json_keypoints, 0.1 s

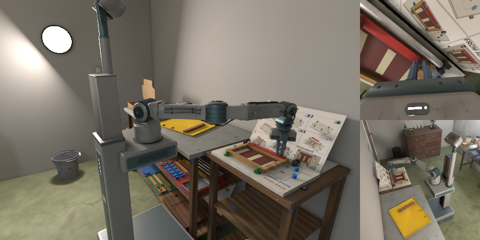R 561 -472 65, 0 1 -100, 63 -77 0, 12. Base. Camera -377 -947 522, 54 79 -29, 82 -57 -1
{"arm": {"points": [561.1, -472.6, 185.1, 550.9, -459.6, 65.2, 571.2, -484.4, 65.0]}, "base": [0.0, 0.0, 0.000]}

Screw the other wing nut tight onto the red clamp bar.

{"arm": {"points": [560.7, -472.6, 185.0, 558.6, -459.2, 65.1, 563.3, -485.0, 65.0]}}
